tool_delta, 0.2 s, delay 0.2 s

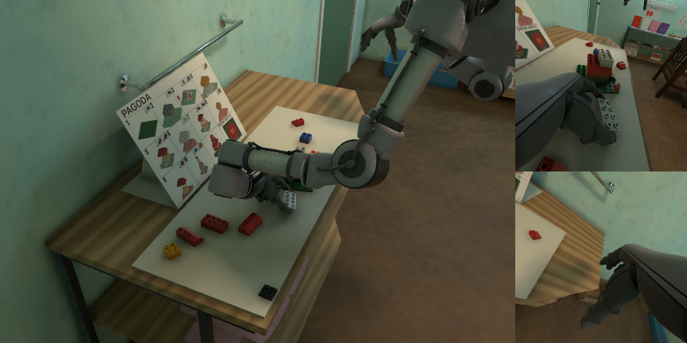R 402 590 1479, 6 100 8, -77 -1 63, 96, tips 15 -12 123, 26 105 124, 5 106 125, -16 106 122, -40 102 103. L 76 789 950, 71 71 -5, -1 -7 -100, 40, tips 15 -7 125, 23 -80 125, 5 -44 63, -12 -42 56, -28 -40 51. Base. Camera 1583, 0 59 81, 100 0 0

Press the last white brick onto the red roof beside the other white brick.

R500500500t500500500i500500500m500500500r500500500 L499500502500500500485t502487500i499512498m500500500r500501501l500500500 B500500500
